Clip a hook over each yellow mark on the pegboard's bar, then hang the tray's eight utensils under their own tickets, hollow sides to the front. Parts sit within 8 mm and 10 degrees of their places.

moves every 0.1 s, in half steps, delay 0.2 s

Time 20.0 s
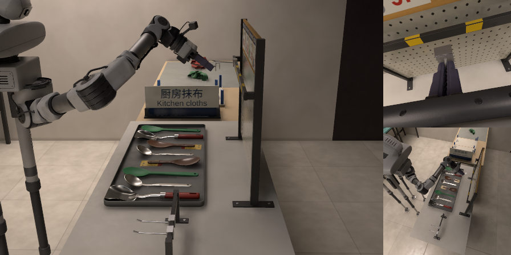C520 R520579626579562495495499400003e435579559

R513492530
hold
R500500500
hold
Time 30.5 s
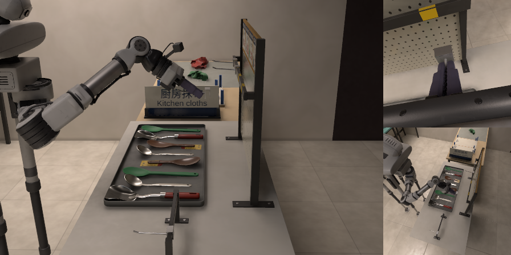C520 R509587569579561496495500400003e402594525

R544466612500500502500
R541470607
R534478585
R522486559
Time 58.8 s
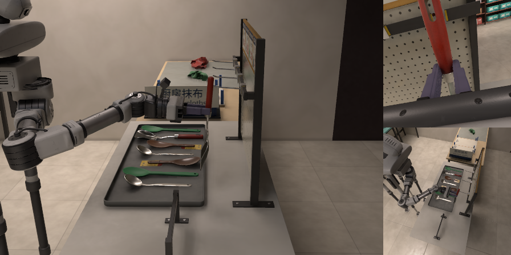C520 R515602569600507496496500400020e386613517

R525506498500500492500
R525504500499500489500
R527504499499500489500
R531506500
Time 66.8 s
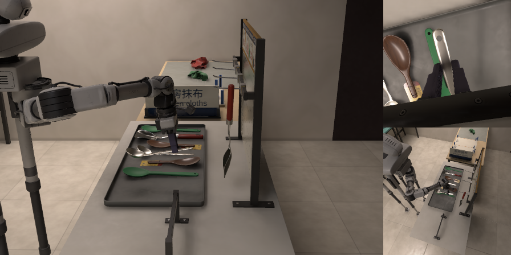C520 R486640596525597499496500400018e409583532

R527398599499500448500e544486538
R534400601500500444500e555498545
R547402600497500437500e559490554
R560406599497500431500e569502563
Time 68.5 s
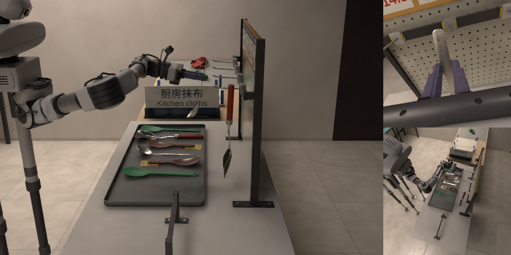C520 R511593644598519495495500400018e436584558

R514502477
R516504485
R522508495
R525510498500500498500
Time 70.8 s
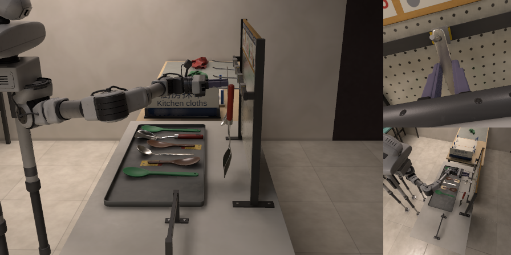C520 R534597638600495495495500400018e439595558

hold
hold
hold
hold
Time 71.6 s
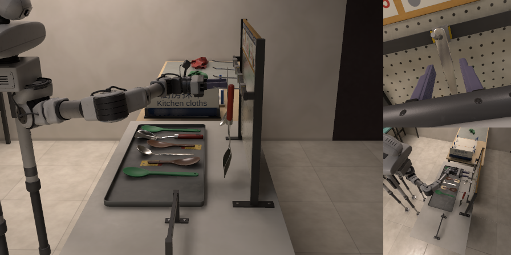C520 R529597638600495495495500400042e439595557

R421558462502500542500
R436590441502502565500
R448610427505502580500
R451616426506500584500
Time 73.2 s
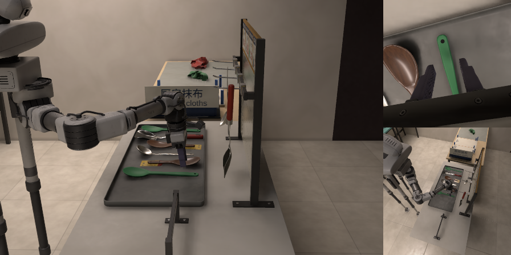C520 R492661600514599500495501400042e421607535

hold
R498510501499500506500
R491524502500500516500
R489536503501498521500
R491540504502498517500
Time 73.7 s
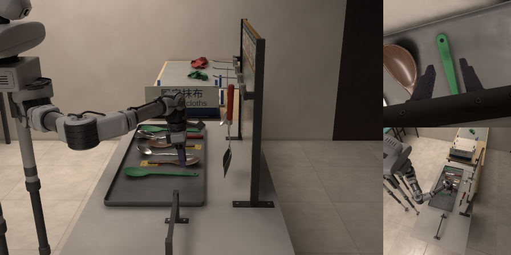C520 R491663600509600499495500400042e422608536

R495538503500498510500
R498534501e507512506
R500524500500500502460e503506503
R498514500502500500460e500502500
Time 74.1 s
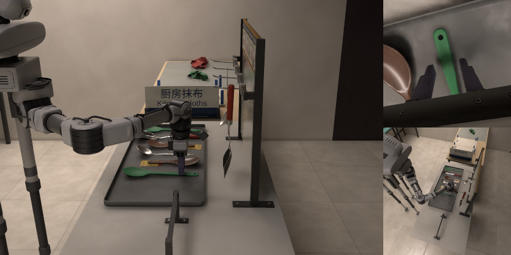C520 R490671600500600500496500400042e425612537

R498504500500500500460e499502498
R498500500500500500500
hold
R500498500500500500469
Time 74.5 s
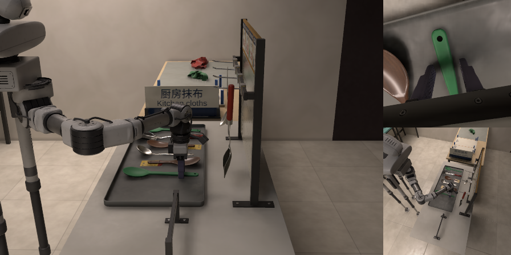C520 R490673600500600500496500400031e425612537

hold
hold
R500500500
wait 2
R500474500
R500444500
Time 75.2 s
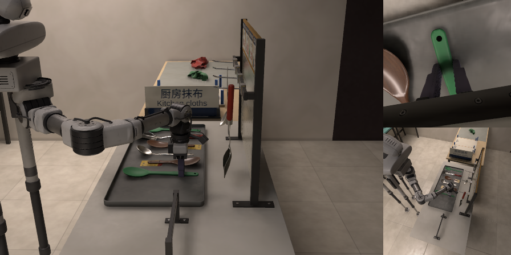C520 R490673600500600500496500400021e424612537

R501420502501500496500e496456499
R503410505500500490500
R504396507499500479500
R506384510498500468500e476444488
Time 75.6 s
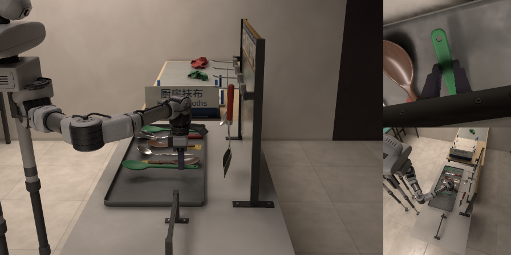C520 R490661601502600500496500400021e424605537

R509376515499500456500e465436483
R512368517497500446500
R520366519498502435500
R528366519497502429500
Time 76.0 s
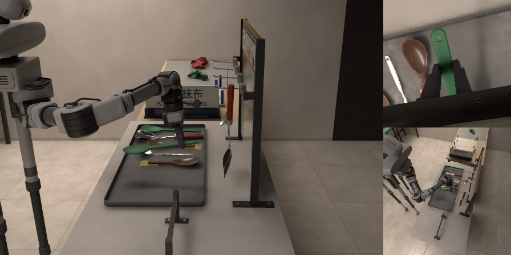C520 R491637603527596499496500400021e417593534

R541374518496500425500e468466488
R551382517497500423500e477476492
R559396513497500421500
R559410511497498423500
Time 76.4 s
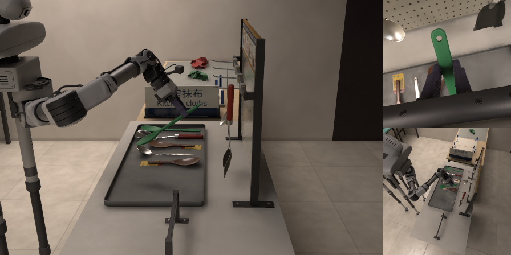C520 R497611607570571496495500400021e411586532

R549432508497498437500
R537454507497500456500
R522476503498500475500
R508492502
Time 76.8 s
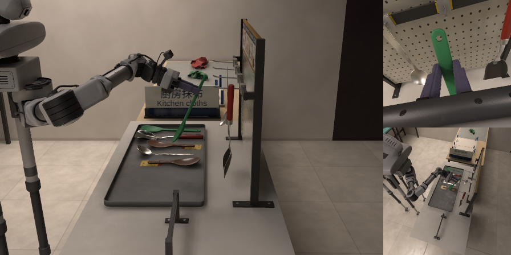C520 R508594609595531496496500400021e412589531

hold
hold
hold
R507502489
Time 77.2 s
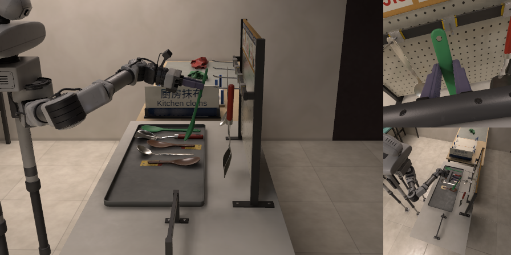C520 R510592609597524496496500400021e412590531

R512504478
R513506472
R514506479
R516506485
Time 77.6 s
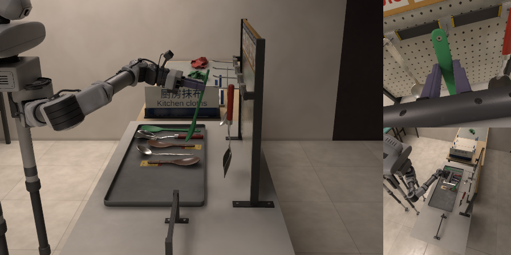C520 R512593606597524496496500400021e411591530

R520508495
R523510500
R523508500
R521506499500500492500
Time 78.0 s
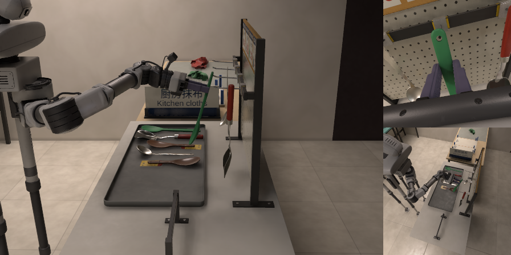C520 R516595604597524496496500400021e412593530

R523504500499500481500
R523506500498500475500
R523504500498500475500
R523502500500500475500
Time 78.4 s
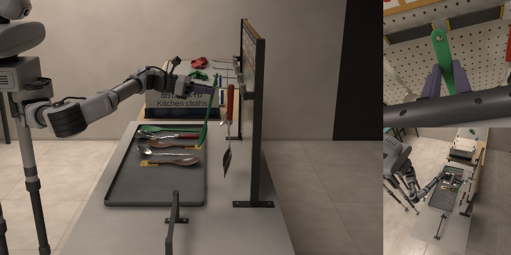C520 R520596604599514495495500400021e414598531

R527500501500500475500
R533502500500500484500
R540504498
R542502496499500498500
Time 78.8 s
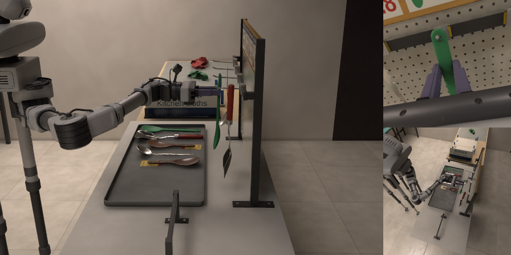C520 R526596604600498495495500400021e417606532

R538502497
R525502500
hold
hold
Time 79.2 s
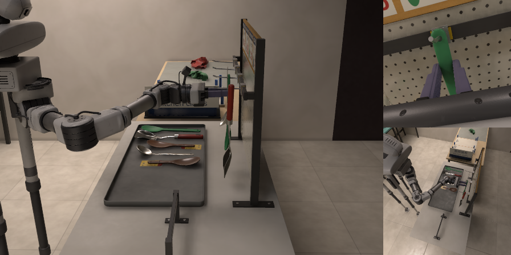C520 R533597603600497495495500400021e420607534

hold
R500502500500500500523
hold
hold
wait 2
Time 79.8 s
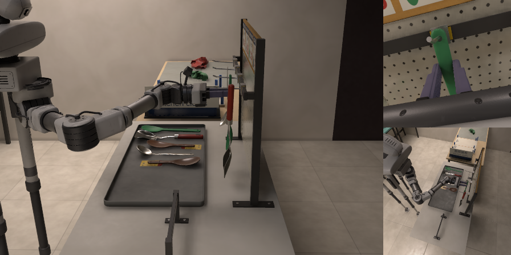C520 R533597603600497495495500400032e421607534

hold
hold
hold
R471502501
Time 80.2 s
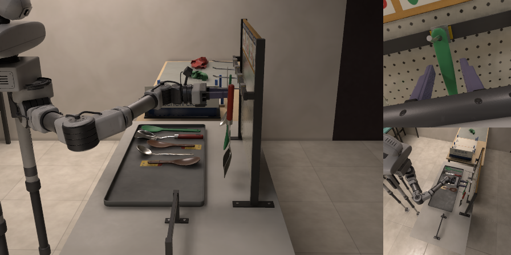C520 R533597603600497495495500400044e421607534

R439504503504500501496
R412512507516500508500
R402524511535502515500
R409540516561506528500e488544491
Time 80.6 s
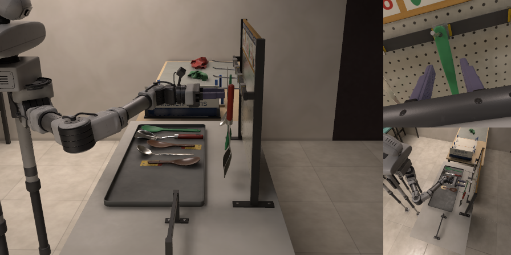C520 R523598604600499495495504400040e416608531

R422552522580510534500e507562506
R434558525591518539500e525572523
R440560524593526542500e536578536
R442558525591532541500e540574545
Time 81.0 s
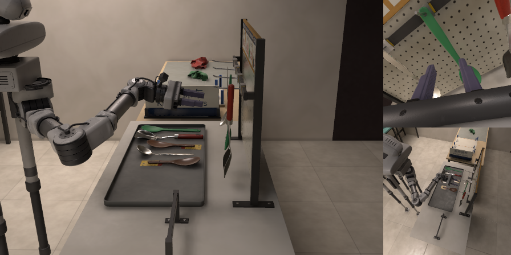C520 R507607608597523494483549414040e416620531

R442562525588540543500
R442564525584548542500e540550547
R442564525580554543500e527500523
R441562522574560541500e515454500
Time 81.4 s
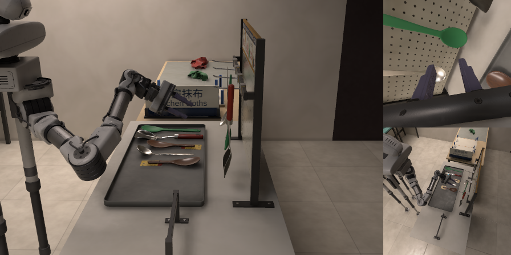C520 R495619612584554495448578465040e424634540

R441560522570564542500e507432489
R443562523564570543500e503426486
R445564523559574544500e498420485
R443566523553580542500e497414489
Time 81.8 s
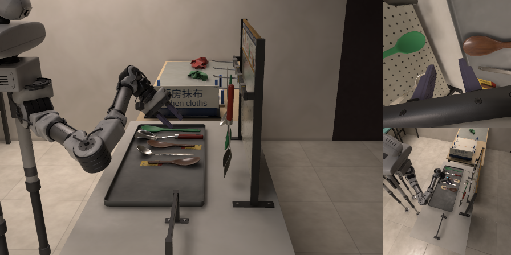C520 R483632617562578496426560529040e426622539

R443566523547584543500
R443566521539588543500
R445570523534588544500
R447566522525588541500
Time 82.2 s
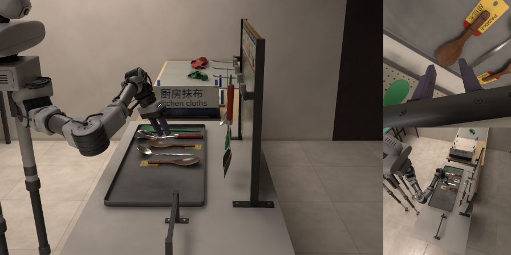C520 R472645622533594497447521582040e428616540

R450560520517582539500
R461546517509564531500
R472532512505544522500e497390481
R486516505501524511500e492362473
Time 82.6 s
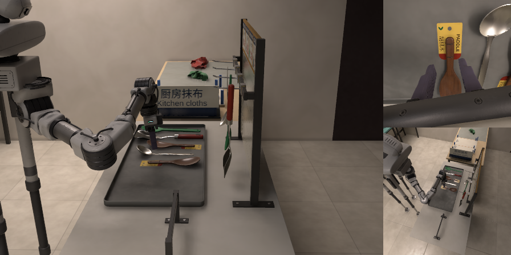C520 R462657626505600499497501600040e430628545

hold
hold
hold
hold
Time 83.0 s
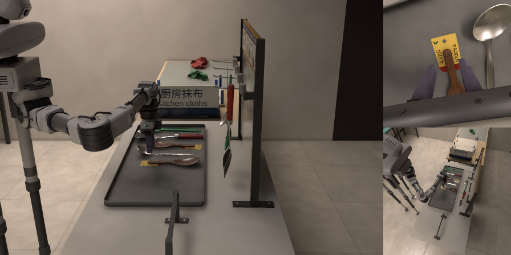C520 R460659627500600500507500600040e429611542

R506516500
R512534501
R514546501
R510544500500498500500
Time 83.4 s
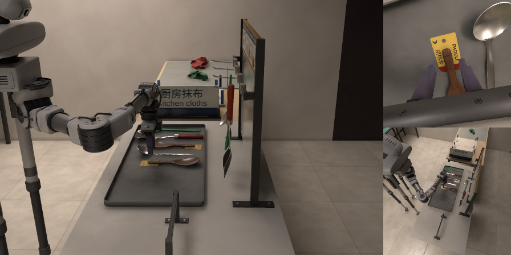C520 R461663627500600500507500600040e430613542

R504540499
R500534500500500500460
R500520500
R502508500
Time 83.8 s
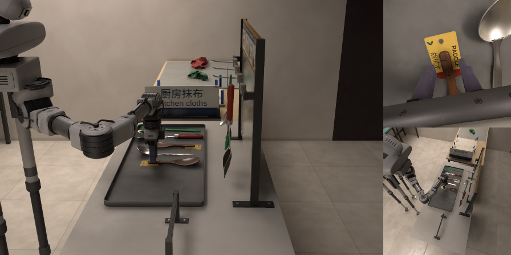C520 R463671627500600500506500600040e430618543

hold
hold
hold
hold
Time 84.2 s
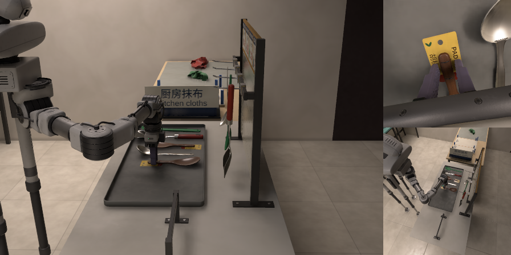C520 R463672627500600500507500600018e430618543

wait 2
R502474500500498500500
R503446503500494498500e502466499
R508424510499476489500
R512420519497454481500
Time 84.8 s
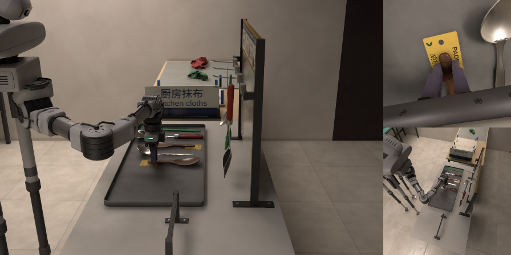C520 R463669627500600500506500600018e430615543

R517428529492438473500
R521440532489432470500e515452522
R523448533483428469500
R523448533479428468500
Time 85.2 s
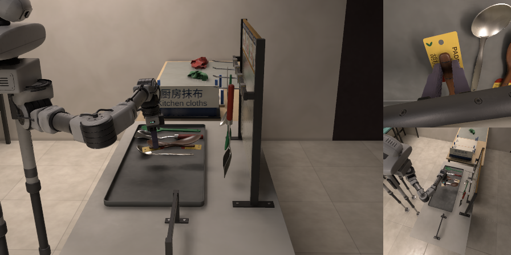C520 R466654631515599499473505596018e432606546

R520450534477430469500
R522448534472432470500e510450525
R520446534468434469500e507442529
R520446534465436468500e505440528
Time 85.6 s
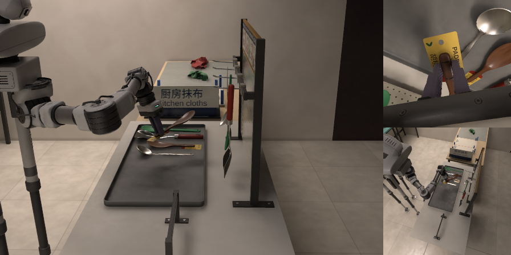C520 R470643638537593498434528570018e435597551

R521446532462438470500e501440529
R521446532458440471500
R523446533454442470500
R524444535450444471500e510468535
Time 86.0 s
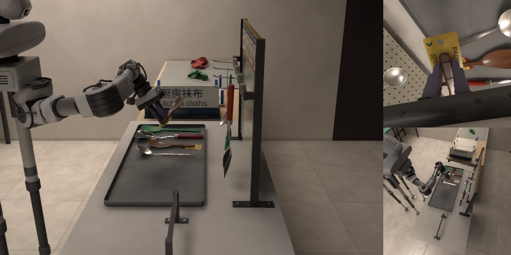C520 R474633644558582497421556525018e436584557

R528446536448448470500e511476538
R531446534446452470500e515488537
R537446534442454469500e514488536
R539444534439458470500e514488536
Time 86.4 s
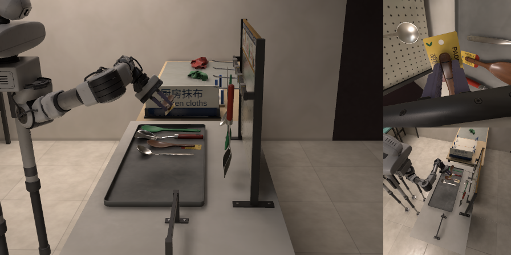C520 R479622651575566496435571473018e438578564

R547446536435462471500e515490539
R553446536433464471500e518502535
R563448536434468469500e518508535
R571450536432472468500e520518534
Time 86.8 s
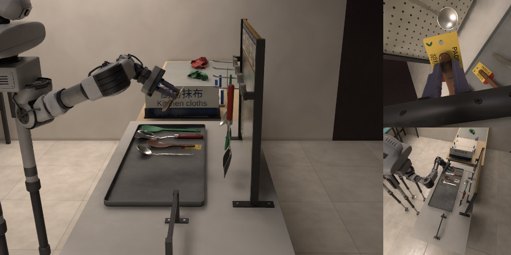C520 R488611659588547495464560428018e441577572

R580450536431478470500e519514538
R584454535433482471500e518514535
R573462529444488476500e515514531
R552474521459492482500e512516519
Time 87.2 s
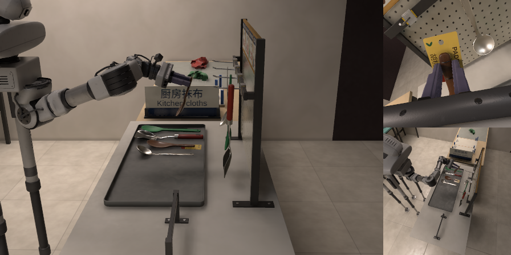C520 R503600666597524494488524404018e445579580

R528486511478496490500e506510510
hold
hold
hold
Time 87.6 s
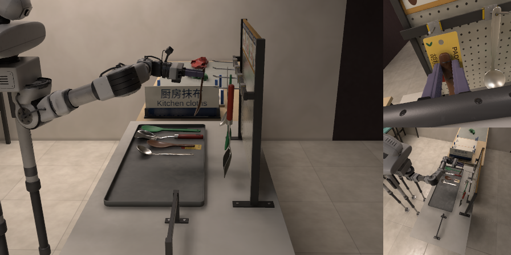C520 R512596670599512495495500400018e446582583

R506492510
R512484517
R516480520e506504518
R515482516e509514513
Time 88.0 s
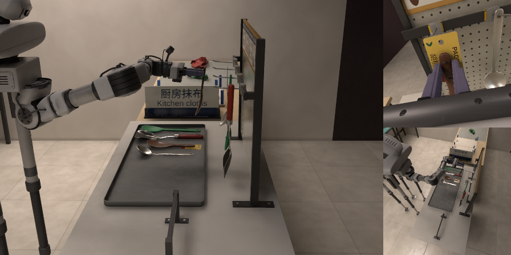C520 R514594671599512495495500400018e446581585

R518492511e510522509
R522502503e509524504
R525510500e506522500
R525510498499498496500
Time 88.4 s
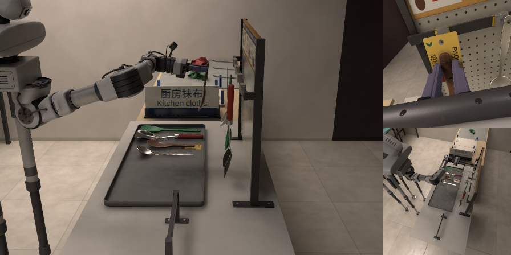C520 R517592674599512495495500400018e448585587

R523508498499498489500
R523506500500500484500
R525506500499500481500
R527504499499500481500
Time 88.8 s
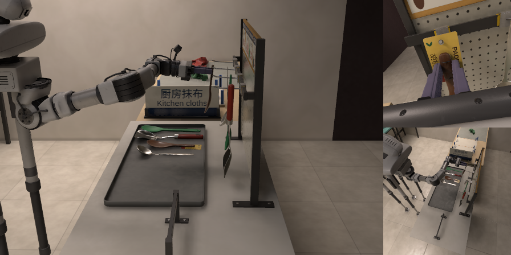C520 R522594673600506495495500400018e449588587

R536502497499500487500
R542502498
R546504499500500498500
R542504498
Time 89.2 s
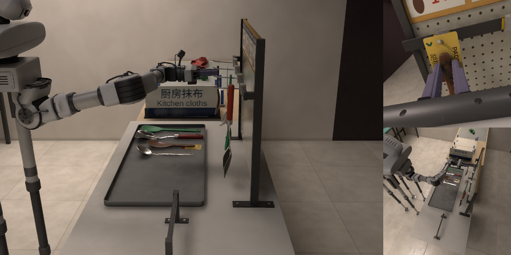C520 R529595673600497495495500400018e450590588

R526504496
R509500498
hold
hold
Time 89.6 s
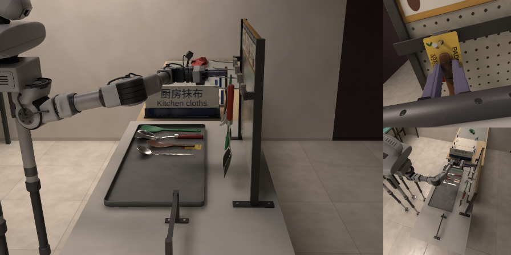C520 R535595673600497495495500400018e451591589

R500500500
R500502500500500500522
hold
R500502500
hold
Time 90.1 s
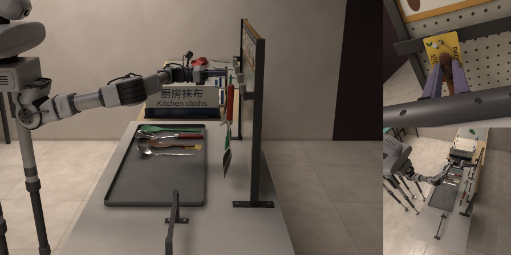C520 R535595673600497495495500400018e451591589

hold
hold
hold
hold
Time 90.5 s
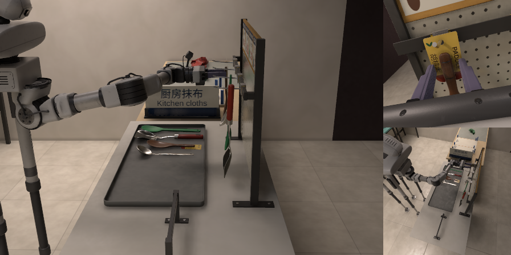C520 R535595673600497495495500400040e451591589

hold
R475502502
R448504501500500502503
R424512499500500506500e494486484
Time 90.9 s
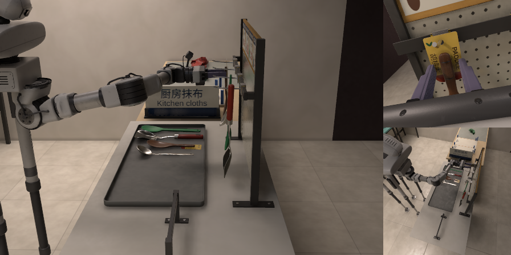C520 R534596673600497495495500400040e450591589

R416526491502500517500
R417558477502500540500
R425590461503502563500
R436612451503502577500
